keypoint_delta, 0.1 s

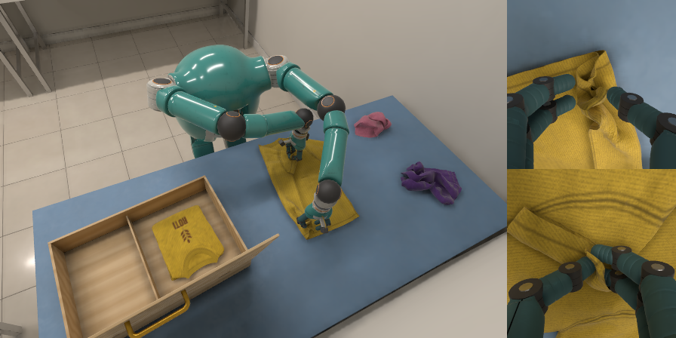R 228 1001 772, 0 100 -1, -37 1 93, 0, tips 0 -4 142, 12 8 145, -12 6 144. L 263 971 440, -1 100 -1, -100 -1 -6, 30, tips 0 24 145, 12 -24 146, -12 -23 146. Base. Camera 1030, 4 82 57, 100 -5 0

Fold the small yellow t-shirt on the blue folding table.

R500500500t500519488i500481491m500483491 L499499501504500509495500494t500498500i500502500m500501500 B500500500
